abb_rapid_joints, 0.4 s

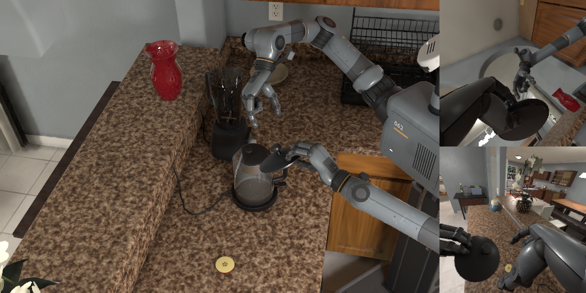R joints -33 112 56 95 -51 65 -157, 495 -257 542, -2 49 -87, 100 4 0, 47, tips 17 2 124, 27 89 125, 6 43 75, -13 40 66. L joints 73 65 -56 116 -136 -5 -134, 487 -112 492, 36 -83 -43, -5 44 -90, 14, tips 17 -31 123, 25 -62 124, 6 -62 125, -14 -57 121. Torso joints 822. Camera 1142 713 1540, -33 -65 -69, -86 51 -7
T_ROB_R: MoveAbsJ [-32.8,112.1,55.6,94.8,-50.5,65.0,-157.2], vmax, fine, tool0;
T_ROB_R: g_MoveTo 47.3;
T_ROB_R: Set_thumb [16.8,2.4,124.1];
T_ROB_R: Set_index [27.4,88.9,125.2];
T_ROB_R: Set_middle [5.6,43.3,74.8];
T_ROB_R: Set_ring [-13.1,40.1,66.2];
T_ROB_L: MoveAbsJ [73.3,64.6,-56.0,115.8,-136.3,-5.2,-133.9], vmax, fine, tool0;
T_ROB_L: g_MoveTo 14.4;
T_ROB_L: Set_thumb [16.5,-31.2,123.2];
T_ROB_L: Set_index [24.9,-61.9,124.4];
T_ROB_L: Set_middle [5.6,-62.2,124.9];
T_ROB_L: Set_ring [-13.5,-57.4,120.6];
Set_torso [821.6];

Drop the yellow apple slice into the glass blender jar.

T_ROB_R: MoveAbsJ [-32.8,112.0,55.5,94.5,-50.4,65.1,-157.6], vmax, fine, tool0;
T_ROB_R: g_MoveTo 50.2;
T_ROB_R: Set_thumb [16.8,0.8,124.1];
T_ROB_R: Set_index [27.5,91.6,125.2];
T_ROB_R: Set_middle [5.6,43.9,75.1];
T_ROB_R: Set_ring [-13.1,40.1,67.1];
T_ROB_L: MoveAbsJ [73.4,64.4,-56.1,115.7,-136.4,-5.1,-133.9], vmax, fine, tool0;
T_ROB_L: g_MoveTo 0.0;
T_ROB_L: Set_thumb [17.2,-47.0,118.2];
T_ROB_L: Set_index [24.0,-52.2,121.3];
T_ROB_L: Set_middle [5.6,-57.2,122.6];
T_ROB_L: Set_ring [-13.5,-54.3,119.3];
